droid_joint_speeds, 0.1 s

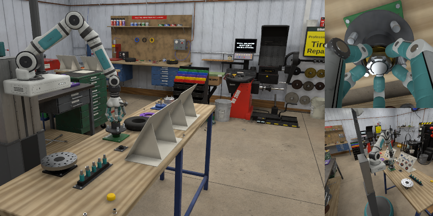R joints -33 44 111 0 25 -168, 463 265 128, 0 0 -100, -93 -37 0, 41, tips 0 -29 147, 27 -9 147, 17 23 146, -16 24 147, -27 -8 146. Torso joints 936. Base. Camera 1400 -1143 670, -38 88 -27, 92 40 1

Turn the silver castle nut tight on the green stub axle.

[0.00, 0.00, 0.00, -0.01, 0.01, 0.03, 0.75, 0.000, 0.027, 0.004, -0.029, 0.005, -0.001, -0.010, -0.009, -0.003, 0.010, -0.026, 0.000, 0.015, 0.004, 0.000, 0.000, 0.000, 0.000, 0.00]
